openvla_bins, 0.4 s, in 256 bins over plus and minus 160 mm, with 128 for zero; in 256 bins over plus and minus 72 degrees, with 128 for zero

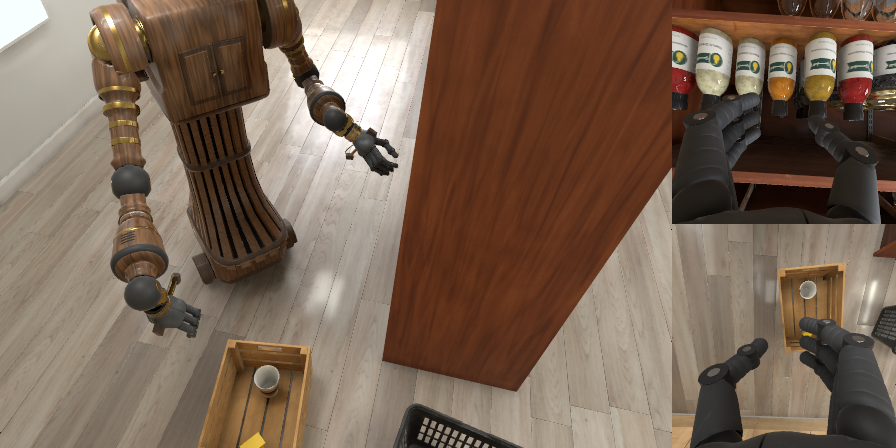R -404 263 1210, 6 48 87, 99 6 -10, 36, tips 0 -28 145, 23 26 146, 0 26 146, -23 26 146. L 185 -208 1538, 81 54 24, 28 -71 65, 56, tips 0 38 145, 23 -36 146, 0 -36 146, -23 -36 146. Camera 1715, 0 -68 -74

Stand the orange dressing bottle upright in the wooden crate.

128 128 128 128 128 128 74 128 128 128 128 128 128 128 128 128 128 128 128 163 142 127 128 128 128 113 128 128 128 128 128 128 128 128 128 128 128 128
